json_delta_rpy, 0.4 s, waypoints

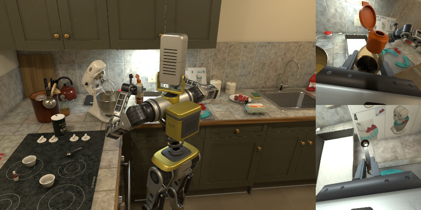R 510 -482 131, 57 -35 -74, -53 -85 0, 15. L 461 -99 264, 45 -83 -34, -88 -48 1, 59. Base. Camera -786 797 842, 69 -59 -42, -65 -76 1

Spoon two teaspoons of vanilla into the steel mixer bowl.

{"right": {"position": {"x": -1.1, "y": -0.5, "z": 0.4}, "rotation": {"roll": 0.0, "pitch": -0.1, "yaw": 0.0}, "grip": 0.00}, "left": {"position": {"x": 0.1, "y": -0.2, "z": 0.4}, "rotation": {"roll": 0.0, "pitch": -0.1, "yaw": 0.0}, "grip": 0.45}, "base": {"forward": -0.1, "left": 0.0, "turn_left": 13.4}}
